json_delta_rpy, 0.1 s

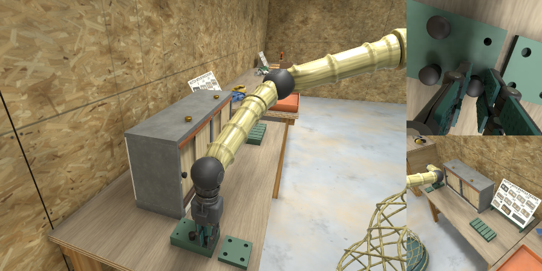R 778 155 62, 0 0 -100, -98 22 0, 18. Base. Camera 703 652 632, 15 -90 -42, -99 -16 -1

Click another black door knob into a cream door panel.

{"arm": {"position": {"x": -0.6, "y": -0.8, "z": 10.8}, "rotation": {"roll": -0.4, "pitch": -0.2, "yaw": -0.1}, "grip": 0.00}}
